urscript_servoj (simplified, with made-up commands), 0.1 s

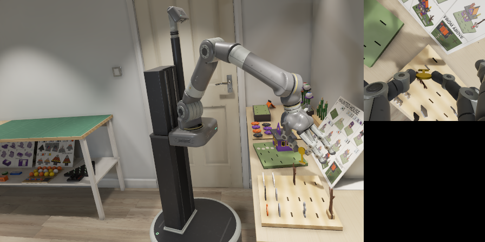R joints 28 30 0 85 -5 72 -22, 642 -232 161, 18 17 -97, 84 -54 6, 28, tips 0 -28 176, 30 103 172, 0 23 178, -30 104 172. Torso joints 659. Base. Camera 685 -1289 649, -45 84 -31, 89 43 -12
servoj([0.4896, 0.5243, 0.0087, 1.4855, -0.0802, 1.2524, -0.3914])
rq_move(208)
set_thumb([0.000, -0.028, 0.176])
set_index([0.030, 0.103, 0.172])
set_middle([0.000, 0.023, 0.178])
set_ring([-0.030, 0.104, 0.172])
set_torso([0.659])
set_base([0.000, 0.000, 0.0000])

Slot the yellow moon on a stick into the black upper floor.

servoj([0.4643, 0.4725, 0.0610, 1.5496, -0.1146, 1.2878, -0.5098])
rq_move(233)
set_thumb([0.000, -0.023, 0.175])
set_middle([0.000, 0.017, 0.176])
set_ring([-0.030, 0.103, 0.173])
set_base([0.000, 0.000, -0.0001])
